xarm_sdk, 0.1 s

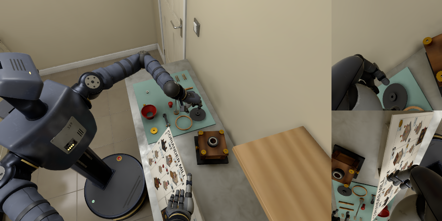R 624 8 374, -24 94 -24, 1 -25 -97, 96, tips 15 -12 123, 21 106 124, 4 106 125, -13 107 122, -28 104 102. L 506 415 210, 0 1 -100, -76 -65 -1, 25, tips 15 -19 124, 16 -74 126, 6 -44 74, -10 -40 66, -21 -39 60. Base. Camera 660 -136 1019, -29 50 -82, 91 41 -7
right.set_servo_cartesian([623.8, 7.7, 374.1, -103.9, 3.1, 13.8])
right.set_gripper_position(850)
right.move_thumb(15.0, -12.0, 123.1)
right.move_index(21.1, 105.7, 124.2)
right.move_middle(3.9, 106.3, 125.3)
right.move_ring(-12.5, 106.7, 121.6)
right.move_little(-28.2, 104.4, 102.2)
left.set_servo_cartesian([506.0, 414.7, 210.2, -179.5, 0.6, -49.1])
left.set_gripper_position(219)
left.move_thumb(15.0, -19.3, 124.4)
left.move_index(15.5, -74.2, 125.5)
left.move_middle(5.7, -43.8, 74.0)
left.move_ring(-9.5, -39.9, 65.9)
left.move_little(-21.2, -38.8, 59.5)
base.move(0.0, 0.0, 0.0)

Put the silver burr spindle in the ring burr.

right.set_servo_cartesian([623.3, 8.1, 374.4, -103.9, 3.1, 13.8])
right.move_thumb(14.9, -12.0, 123.1)
right.move_ring(-12.6, 106.7, 121.6)
left.set_servo_cartesian([454.7, 444.2, 210.2, -179.9, 0.8, -49.1])
left.set_gripper_position(207)
left.move_thumb(15.1, -20.0, 124.4)
left.move_index(15.0, -69.9, 125.1)
left.move_middle(5.7, -43.9, 74.0)
left.move_ring(-9.6, -39.8, 65.9)
left.move_little(-20.6, -39.0, 58.8)
base.move(-0.1, 0.0, 0.0)
